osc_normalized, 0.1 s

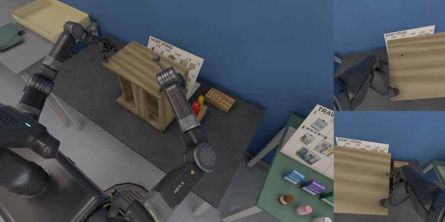R 591 53 361, 0 44 -90, 96 -26 -12, 54, tips 15 -1 124, 16 92 126, 6 44 74, -10 40 66, -22 39 60. L 580 445 355, 0 -45 -90, -96 -26 13, 55, tips 15 1 124, 16 -95 125, 6 -43 74, -10 -40 66, -21 -39 59. Base. Camera 91 -311 1050, 45 34 -83, 60 -80 0

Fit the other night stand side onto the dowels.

[-0.004, -0.009, 0.002, 0.000, 0.000, 0.000, 0.19, 0.000, 0.000, 0.000, 0.000, 0.000, 0.000, 0.000, 0.000, 0.000, 0.000, 0.000, 0.000, 0.000, 0.000, 0.000, -0.002, 0.010, -0.002, 0.000, 0.000, 0.000, 0.16, 0.000, 0.000, 0.000, 0.000, 0.000, 0.000, 0.000, 0.000, 0.000, 0.000, 0.000, 0.000, 0.000, 0.000, 0.000, 0.000, 0.000, 0.000]
